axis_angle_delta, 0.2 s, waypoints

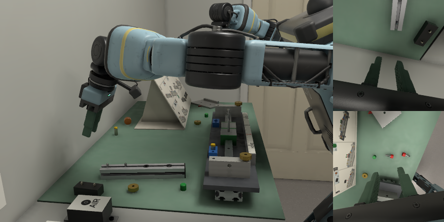R 370 -378 1065, 0 0 -100, -89 -45 0, 36. L 688 202 993, 34 0 -94, 0 100 0, 28. Base. Camera 345 940 1268, 18 -94 -28, -98 -18 -3

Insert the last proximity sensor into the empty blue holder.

right position: 0.0 -0.1 -0.1; rotation: 0.95 0.32 -0.08 0.1
left position: 0.1 -0.1 0.0; rotation: 0.78 0.56 0.28 0.1
base: 0.2 -1.5 0.0
